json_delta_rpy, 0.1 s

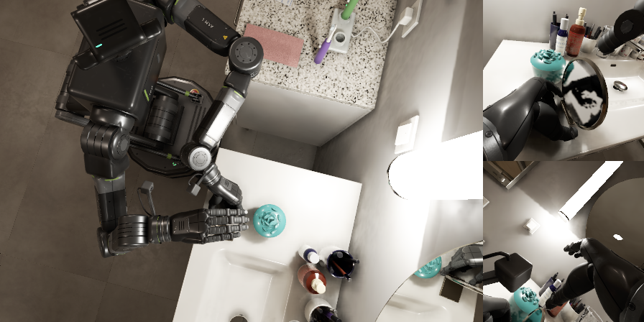R 428 -339 211, 77 19 -61, 55 29 79, 96, tips 15 -12 123, 21 106 124, 4 106 125, -13 107 122, -28 104 102. L 415 -347 16, 5 -71 -70, -100 -8 0, 47, tips 15 -4 125, 15 -90 126, 6 -44 74, -10 -40 66, -22 -39 60. Camera 449 -296 1031, -3 12 -99, 97 25 0

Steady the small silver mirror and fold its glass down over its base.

{"right": {"position": {"x": 2.3, "y": 3.9, "z": -3.6}, "rotation": {"roll": -1.8, "pitch": 0.5, "yaw": 0.8}}, "left": {"position": {"x": -0.1, "y": 0.6, "z": -2.0}, "grip": 0.45, "thumb": {"thumb_x": 0.0, "thumb_y": -2.0, "thumb_z": 0.0}, "index": {"index_x": -0.5, "index_y": 3.8, "index_z": 0.7}}}
